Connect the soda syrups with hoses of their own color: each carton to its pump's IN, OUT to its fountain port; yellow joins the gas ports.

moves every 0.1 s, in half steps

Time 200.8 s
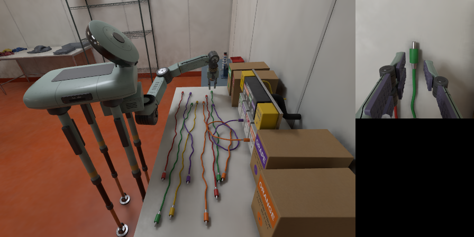C534 R556654581503598522599500488028e467616556

R498556500e489522509
R498548498500498500500
R500532500
R500516500
R500506500
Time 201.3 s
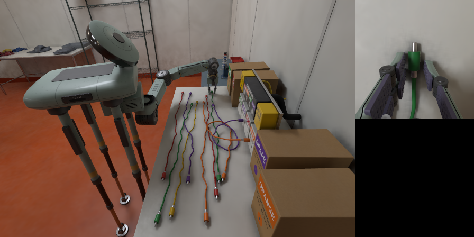C534 R555664581502598522599500489028e465620558

hold
R500500500500500500472
R500500500
hold
hold
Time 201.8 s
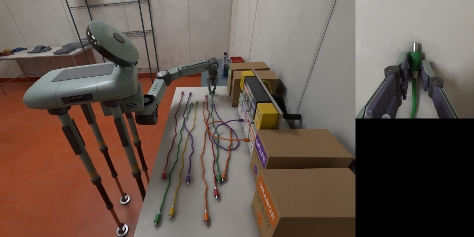C534 R555664581502598522599500489018e465620558

hold
hold
hold
hold
hold
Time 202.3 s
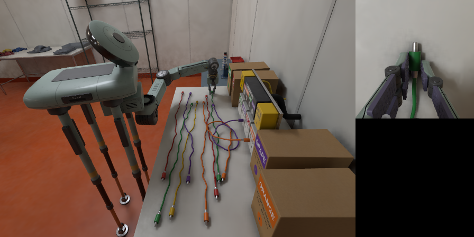C534 R555664581502598522599500489017e465620558

hold
R500496500
R500478500500506500500
R500458498500514500500
R499446494500524500500
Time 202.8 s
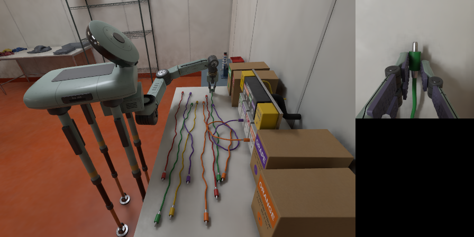C534 R555658580504598522598500482016e465619558

R499444490500532500500e491474495
R501442488500538500500e491472493
R502440484500540500500e493474493
R502442480500540500500e495480494
R503442475500540500500e497480494
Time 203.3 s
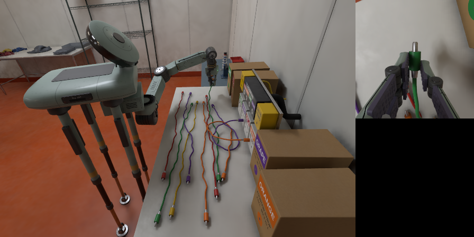C534 R556643576511597519587500451016e463612556

R503442471500540500500e499478492
R503440470500540500500
R502436468500540500500
R504436465498538500500
R505438459500538502500
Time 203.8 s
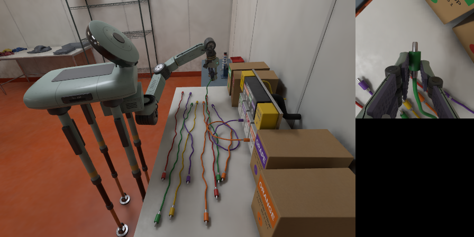C534 R556627568517598514564500424016e464607554

R506442449500540502500e510474485
R507452435500540500500e509478487
R507466423500540500500e509486491
R510486412500540500500e511498495
R513502402498540500500e516504498
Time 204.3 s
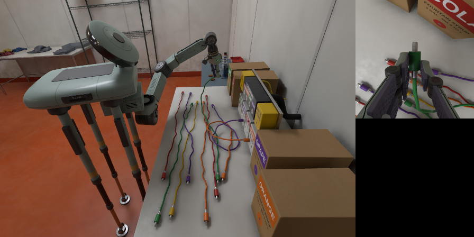C534 R558618549521597508533501406016e467603551

R514522398498538500500e516514502
R514536396498536500500e519522504
R512552398498534500500e521530506
R511560404498530500500e523532505
R511566406500526500500e527532505
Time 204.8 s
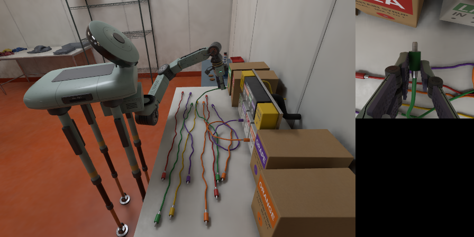C534 R562630523522597501504500400016e472608552

R512566408500522500500e530528501
R512566408498518500500e534526496
R514568408498514500500e536526494
R520564413498510500500e545522487
R529560420500508500500e548518482
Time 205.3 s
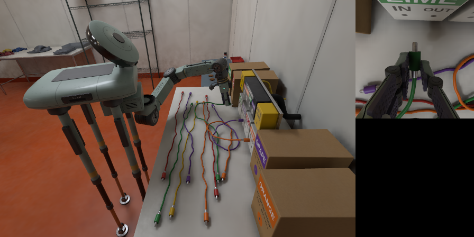C534 R566647500522598498490500400016e481615551

R536544446
R539526469
R525512489
R512504497
hold
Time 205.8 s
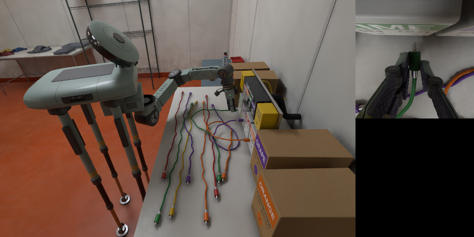C534 R572652494522598498489500401016e489617547

hold
hold
hold
R506500499
R514500498
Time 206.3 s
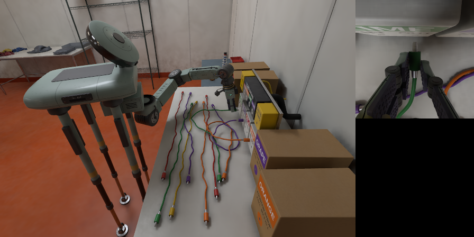C534 R573652494522598498489500401016e489617547

R524500497500502500500
R526500497
R518500496500500498500
hold
R508500499
hold
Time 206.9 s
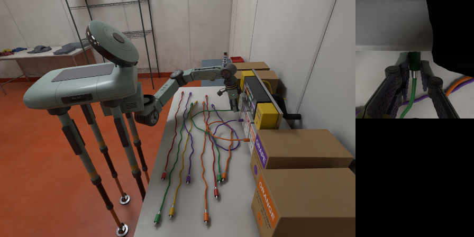C534 R576652493522598498489500401016e492617545

R508500499
R514500496500500496500
R522500495499500494500
R529500493497500492500
R537500492497500488500
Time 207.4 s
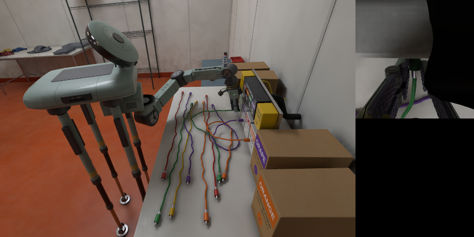C534 R578652493521598498489500401016e493618544

R537500492
R533500492499500488500
R529500493
R527500493e498498500
R518500496499502492500e496494500
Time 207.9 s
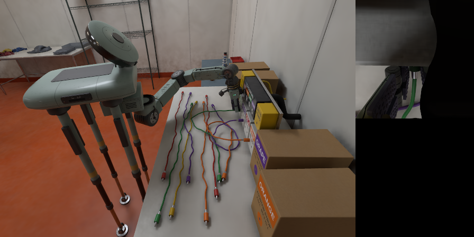C534 R579653493522597498489500401016e494617543

R508498499500502496500
R502498500500502500500
R498498500
R498498500
hold
hold
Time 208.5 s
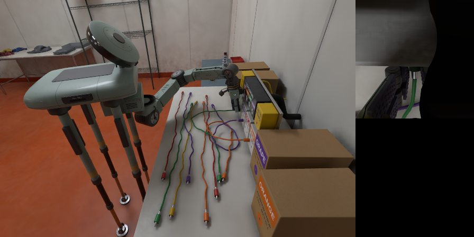C534 R579653493522598498489500401016e494617544

R500498500500500500511
hold
R500500500
R498498498500502500500
R483482496500504500500
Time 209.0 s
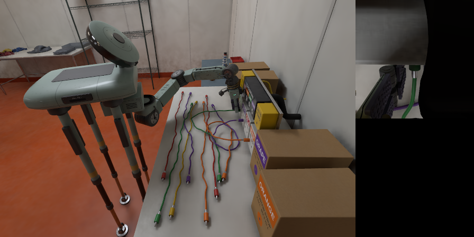C534 R578652493522598498488500401028e494617544

R468464488500510500500
R455462457500520500500
R447472424500530500500e501484494
R450488397500536500500e516488484
R455496390500538500500e528492477
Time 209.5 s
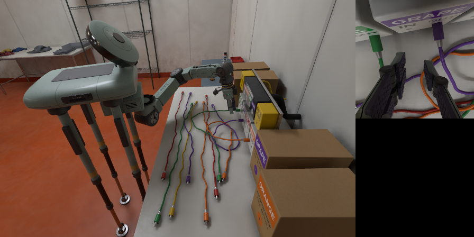C534 R567645476522597493466501406028e493613543

R459502390500538502500e539498469
R459502388500538502500e542498465
R461502388498536502500e544498461
R459502388498538500500e547498452
R459502390498538500500e547498450
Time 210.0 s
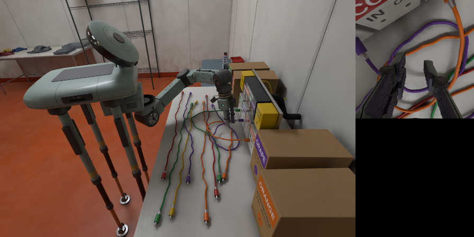C534 R556646448517598487437501422028e504612533

R461502390500536500500e548498444
R461502386500538500500e551496436
R459504388500538500500e548496430
R459502388498538502500e546496426
R461502390498536502500e543498423
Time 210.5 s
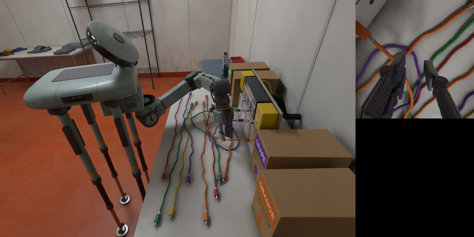C534 R546646419512598482415500447028e516611516

R461500386498538500500e543500415
R459502386498538500500e538500409
R461502388498538500500e533502406
R461502390498536500500e527500404
R461502390500536498500e523502399
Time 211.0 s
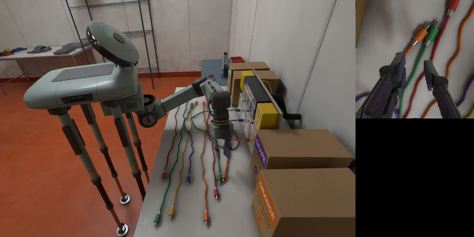C534 R535647390504598479402500478028e525611492

R461504392500536498500e516504397
R461504392498536500500e510506398
R462508398498534500500e505508403
R471514419498526500500e501508423
R477518440498516500500e502514445
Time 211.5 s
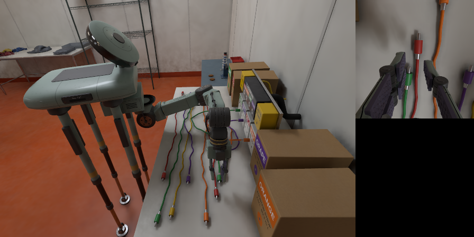C534 R527649365499598479400500506028e528612467

R491512471498506500500e501508474
R497506490
hold
hold
R498518500500502500500
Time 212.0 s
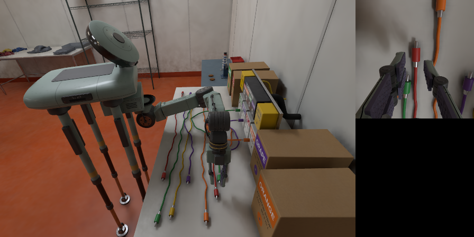C534 R526650363498598478400500507028e528613464

R496536500
R498554500500502500500
R498558500500502500500
R500548500e507522505
R500532500e503508506
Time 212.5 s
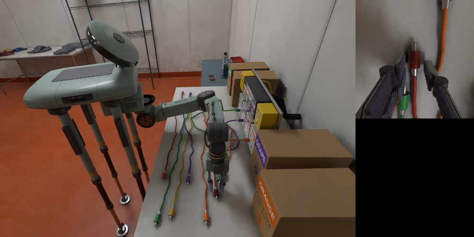C534 R525663363498598478400500509028e530619465

R500516500
hold
hold
R500502502500500500472
hold
hold
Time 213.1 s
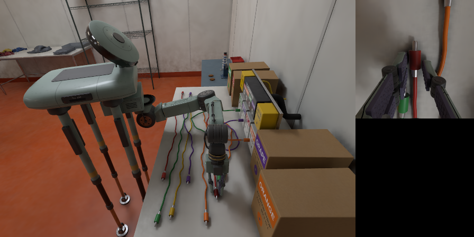C534 R525664363498598478400500509019e530619465

hold
hold
hold
hold
hold
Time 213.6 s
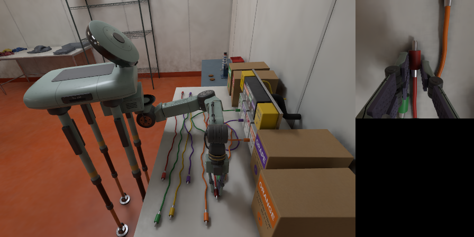C534 R525664363498598478400500509017e530620465

hold
hold
R500488500500498500500
R500468500500492500500
R500450502500482500500
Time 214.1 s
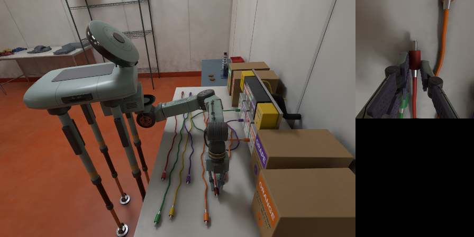C534 R525660363499598478400500505016e530618465

R501444506500470500500
R503446510500464500500
R506444513500462500500
R508442517500462500500e492476503
R508442521500460500500e493480505
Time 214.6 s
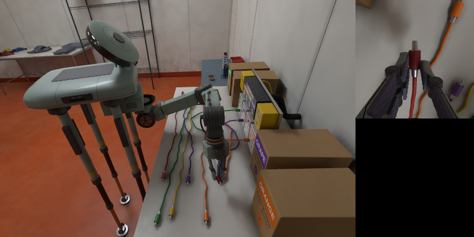C534 R526645366506598479404500473016e527610466

R510444521500462500500
R511442525500462500500
R511440529500460500500
R512438531502460500500e489474505
R514438533502462500500e492482503
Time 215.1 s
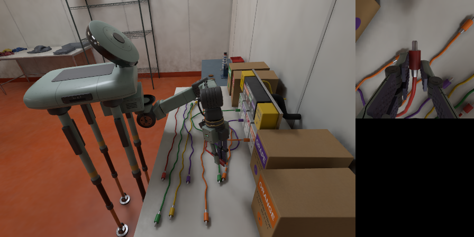C534 R529630373513598482419500442016e524603469

R516442538500462500500e489476513
R522448552500460500500
R527456563500460500500
R533474573500462500500
R538492584502460500500
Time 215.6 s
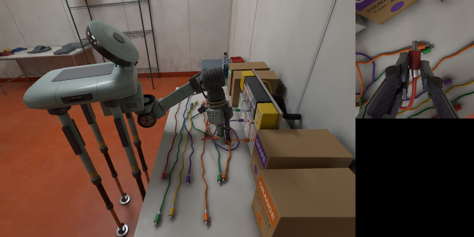C534 R536619389519597487444500417016e521597477

R541512592502462500500e491500576
R543528594500462502500e491508582
R541544594500464502500e491518584
R539556590500468502500e493526577
R538564588502472500500
